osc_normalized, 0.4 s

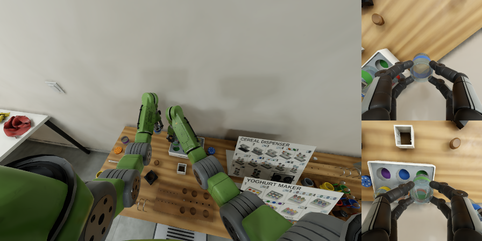R 521 113 174, 0 0 -100, -5 100 0, 29, tips 19 -22 146, 18 24 147, -18 24 147, -18 -24 147. L 604 270 175, 0 0 -100, 67 74 0, 31, tips 19 22 146, 18 -25 147, -18 -23 146, -18 22 146. Base. Camera 111 14 878, 63 10 -77, 16 -99 0

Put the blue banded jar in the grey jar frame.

[0.011, 0.005, -0.261, -0.003, 0.015, 0.000, 0.77, -0.004, 0.018, -0.011, 0.000, -0.025, -0.015, 0.000, -0.022, -0.016, 0.000, 0.022, -0.015, 0.000, 0.000, 0.000, 0.000, 0.000, 0.000, 0.75, 0.000, 0.000, 0.000, 0.000, 0.000, 0.000, 0.000, 0.000, 0.000, 0.000, 0.000, 0.000, 0.000, 0.000, 0.000]
